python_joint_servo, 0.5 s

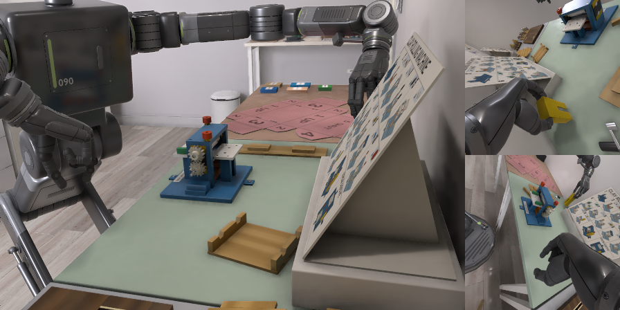R joints 63 60 -47 118 98 -75 -29, 406 -184 122, 0 0 -100, 17 99 0, 15, tips 15 26 124, 15 67 126, 7 44 74, -10 40 66, -21 39 59. L joints 100 52 -92 44 130 -82 -95, 600 426 133, 17 1 -99, -15 99 -2, 45, tips 15 -16 124, 24 -76 125, 7 -77 125, -10 -40 60, -20 -38 56. Torso joints 205. Base. Camera 1099 -456 402, -69 64 -34, 69 72 -5
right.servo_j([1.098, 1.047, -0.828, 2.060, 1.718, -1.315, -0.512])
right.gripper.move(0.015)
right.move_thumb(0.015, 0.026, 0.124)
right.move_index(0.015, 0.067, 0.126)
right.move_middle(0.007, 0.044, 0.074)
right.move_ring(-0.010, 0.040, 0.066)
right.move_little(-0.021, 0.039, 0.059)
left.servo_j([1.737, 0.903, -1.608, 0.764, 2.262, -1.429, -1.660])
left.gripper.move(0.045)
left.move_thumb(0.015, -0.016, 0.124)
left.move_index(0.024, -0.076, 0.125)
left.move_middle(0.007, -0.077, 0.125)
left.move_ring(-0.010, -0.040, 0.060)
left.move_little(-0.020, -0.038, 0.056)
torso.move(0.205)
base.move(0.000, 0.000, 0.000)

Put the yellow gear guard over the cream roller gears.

right.gripper.move(0.014)
right.move_index(0.016, 0.068, 0.125)
right.move_middle(0.007, 0.044, 0.073)
right.move_little(-0.020, 0.039, 0.058)
left.servo_j([1.913, 1.108, -1.697, 1.336, 2.099, -1.128, -1.034])
left.gripper.move(0.031)
left.move_thumb(0.017, -0.038, 0.119)
left.move_index(0.023, -0.064, 0.123)
left.move_middle(0.006, -0.065, 0.122)
left.move_little(-0.020, -0.038, 0.055)
